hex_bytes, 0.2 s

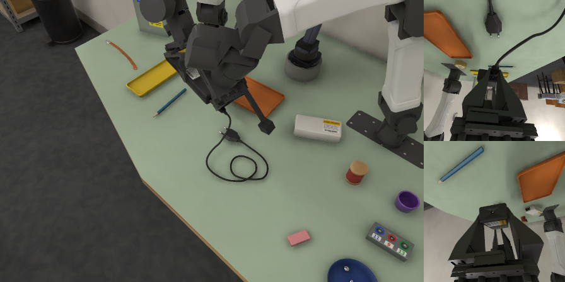R -66 541 629, 32 84 -45, 83 -1 56, 50. L 1 537 513, -32 83 47, -84 -1 -55, 17. Camera 643, -3 79 61, 100 3 0

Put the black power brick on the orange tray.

8008008008008008007897DE7F780A81D7D9808E66
